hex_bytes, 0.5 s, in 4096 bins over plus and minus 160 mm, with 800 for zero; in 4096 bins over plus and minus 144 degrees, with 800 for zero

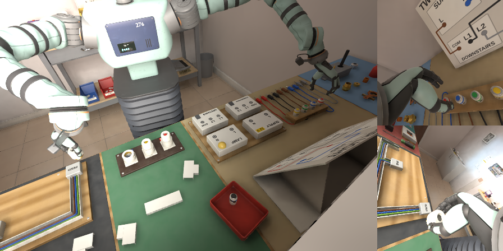R -383 422 365, 0 100 0, -92 0 40, 28, tips 14 18 104, 18 58 105, 3 59 105. L 477 470 647, -1 100 0, -79 -1 62, 44, tips 12 -11 105, 17 -67 105, 3 -68 105. Base. Camera 584, -6 69 72, 100 9 0

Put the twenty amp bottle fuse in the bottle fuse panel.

800800800800800800D778008008008008008008008008007EE7FA856800800800740800800800800800800800800800800800800
